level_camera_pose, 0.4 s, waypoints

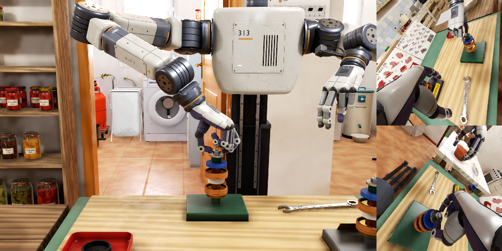R 72 263 933, -1 100 0, 100 1 -6, 11, tips 18 28 107, 18 66 108, 7 44 74, -10 40 66, -21 39 60. L 361 179 958, 0 100 0, 69 0 72, 77, tips 15 -1 124, 24 -93 126, 6 -93 126, -10 -41 66, -21 -39 59. Base. Camera 423, 0 20 98, 100 0 0
R518566483499600500600501494011t500500500i500500500m500500500r500500500l500500500 L590545490500600500569500572077t500500500i500500500m500500500r500500500l500500500 B500500500

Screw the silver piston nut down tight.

R519566484500600500569500573012t500500499 L590545489500600500569500572077i500499500l500501499
